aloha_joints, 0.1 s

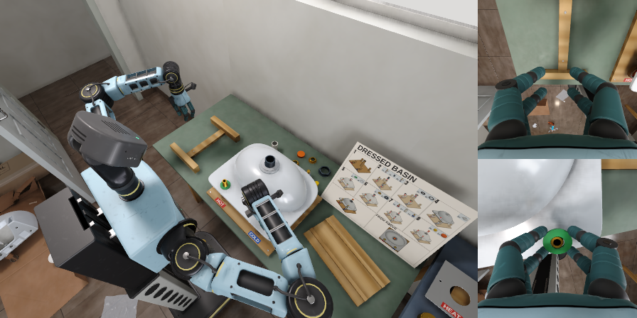R joints 98 69 -102 142 -100 84 -4, 342 -207 159, 13 -3 -99, -21 -98 0, 28, tips 19 -22 131, 19 23 131, -19 23 131, -19 -22 131. L joints 133 79 -124 111 -80 95 -59, 414 371 249, 0 0 -100, 2 -100 0, 35, tips 19 25 131, 19 -25 131, -19 -25 131, -19 25 131. Torso joints 669. Base. Camera 91 -445 1013, 35 47 -81, 74 -67 -7
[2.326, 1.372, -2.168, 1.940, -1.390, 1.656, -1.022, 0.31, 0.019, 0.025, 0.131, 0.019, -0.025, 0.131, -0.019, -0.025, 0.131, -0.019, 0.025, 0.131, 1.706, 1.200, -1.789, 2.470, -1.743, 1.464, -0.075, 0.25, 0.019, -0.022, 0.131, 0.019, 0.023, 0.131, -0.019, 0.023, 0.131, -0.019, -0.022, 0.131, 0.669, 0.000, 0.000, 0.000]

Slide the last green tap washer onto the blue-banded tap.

[2.326, 1.371, -2.168, 1.939, -1.389, 1.655, -1.022, 0.31, 0.019, 0.025, 0.131, 0.019, -0.025, 0.131, -0.019, -0.025, 0.131, -0.019, 0.025, 0.131, 1.678, 1.182, -1.795, 2.398, -1.682, 1.448, -0.134, 0.12, 0.019, -0.019, 0.130, 0.019, 0.018, 0.130, -0.019, 0.019, 0.130, -0.019, -0.018, 0.130, 0.669, 0.000, 0.000, 0.000]
